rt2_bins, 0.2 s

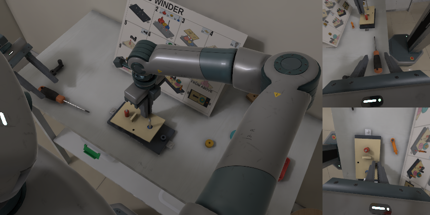R 469 85 53, 0 0 -100, 100 -9 0, 9. L 357 414 60, 10 -69 -72, -99 -15 0, 62. Base. Camera 79 -203 850, 46 27 -85, 55 -84 3

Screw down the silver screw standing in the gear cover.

0 128 128 127 128 127 105 255 128 128 128 128 128 128 131 128 128 128
